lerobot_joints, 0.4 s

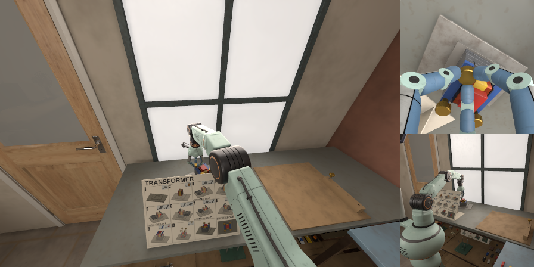R joints -12 61 43 -1 73 79, 672 145 114, 0 0 -100, 40 -92 0, 18, tips 0 -17 146, 15 8 145, -15 9 146. Torso joints 321. Base. Camera 56 198 734, 84 -11 -53, -13 -99 0
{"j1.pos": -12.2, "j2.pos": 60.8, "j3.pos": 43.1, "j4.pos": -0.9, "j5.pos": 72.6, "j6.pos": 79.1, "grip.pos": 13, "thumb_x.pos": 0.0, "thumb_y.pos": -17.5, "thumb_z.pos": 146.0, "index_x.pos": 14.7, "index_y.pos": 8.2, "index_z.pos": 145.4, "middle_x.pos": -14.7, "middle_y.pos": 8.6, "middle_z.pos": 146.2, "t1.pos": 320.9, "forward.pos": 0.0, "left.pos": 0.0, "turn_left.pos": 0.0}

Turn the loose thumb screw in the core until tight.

{"j1.pos": -12.2, "j2.pos": 61.2, "j3.pos": 42.6, "j4.pos": -1.0, "j5.pos": 72.8, "j6.pos": 130.2, "grip.pos": 3, "thumb_x.pos": 0.0, "thumb_y.pos": -13.6, "thumb_z.pos": 144.4, "index_x.pos": 9.8, "index_y.pos": 7.2, "index_z.pos": 143.4, "middle_x.pos": -9.3, "middle_y.pos": 3.1, "middle_z.pos": 143.3, "t1.pos": 320.8, "forward.pos": 0.0, "left.pos": -0.1, "turn_left.pos": 0.0}
